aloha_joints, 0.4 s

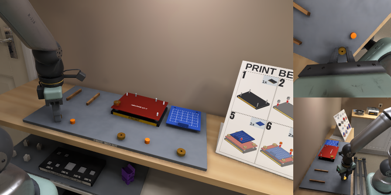R joints 12 -2 22 143 1 39 61, 317 46 876, 1 0 -100, -80 -61 -1, 24. Torso joints 424. Camera -142 -354 1261, 87 18 -46, 25 -96 9
[0.216, -0.041, 0.376, 2.500, 0.024, 0.673, 1.062, 0.22, 0.424]

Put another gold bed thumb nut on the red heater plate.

[0.210, -0.119, 0.354, 2.454, 0.059, 0.794, 0.908, 0.01, 0.424]
